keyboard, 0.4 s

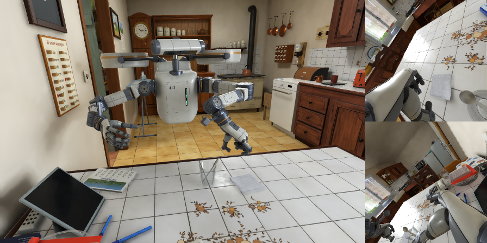R -206 265 691, 98 19 -5, -4 -1 -100, 96, tips 15 -12 123, 21 106 124, 4 106 125, -13 107 122, -28 104 102. L 202 383 701, 6 99 11, -83 -1 56, 28, tips 16 -17 107, 16 -76 107, 6 -43 74, -10 -40 66, -21 -39 59. Camera 1260, -1 32 95, 100 4 0

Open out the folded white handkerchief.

L> d3 f67 s4 k4 q5 j5
